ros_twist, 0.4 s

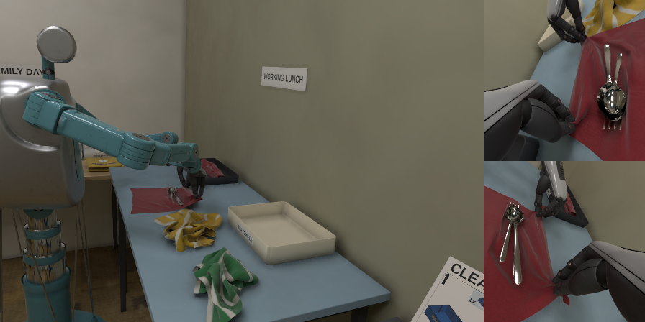R 560 -124 52, 0 0 -100, 71 71 0, 0, tips 13 39 126, 23 49 125, 6 52 127. L 570 92 24, 0 0 -100, -64 76 0, 0, tips 14 -40 124, 21 -51 125, 5 -50 124. Base. Camera 165 -1489 551, 38 89 -24, 92 -38 5

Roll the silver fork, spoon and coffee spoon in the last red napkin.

right_twist: {linear: {x: 0.003, y: 0.003, z: 0.003}, angular: {x: 0.00, y: 0.00, z: 0.00}}
right_gripper: {position: 0.000}
right_thumb: {thumb_x: 0.000, thumb_y: 0.000, thumb_z: 0.000}
right_index: {index_x: 0.000, index_y: 0.000, index_z: 0.000}
right_middle: {middle_x: 0.000, middle_y: 0.000, middle_z: 0.000}
left_twist: {linear: {x: -0.010, y: 0.008, z: 0.035}, angular: {x: 0.02, y: -0.01, z: 0.10}}
left_gripper: {position: 0.000}
left_thumb: {thumb_x: 0.000, thumb_y: 0.000, thumb_z: 0.000}
left_index: {index_x: 0.000, index_y: 0.000, index_z: 0.000}
left_middle: {middle_x: 0.000, middle_y: 0.000, middle_z: 0.000}
cmd_vel: {linear: {x: 0.000, y: 0.000}, angular: {z: 0.000}}
